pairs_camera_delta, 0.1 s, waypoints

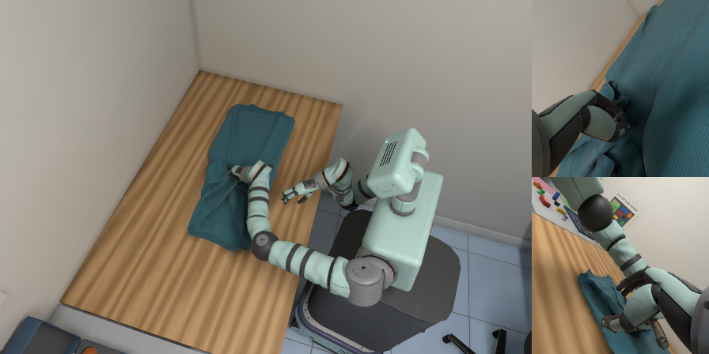R 94 85 1283, -41 57 71, -89 -6 -46, 48, tips 12 9 104, 18 70 105, 3 70 105. L -112 12 1477, -12 51 85, 79 57 -22, 0, tips 14 -38 102, 18 -49 105, 4 -46 103. Base. Camera 2061, 5 -55 -83

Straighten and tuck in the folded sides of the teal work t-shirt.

R: position x=+0 y=+0 z=+0 rotation rx=+0.1 ry=-0.1 rz=+0.1 grip=-1 thumb thumb_x=+0 thumb_y=+0 thumb_z=+0 index index_x=+0 index_y=+0 index_z=+0 middle middle_x=+0 middle_y=-1 middle_z=+0 | L: position x=-2 y=-5 z=-15 rotation rx=-0.2 ry=+0.2 rz=+0.2 thumb thumb_x=+1 thumb_y=-11 thumb_z=-5 index index_x=-1 index_y=+12 index_z=-4 middle middle_x=+0 middle_y=+3 middle_z=-1 | base forward=+0 left=+0 turn_left=+0.0
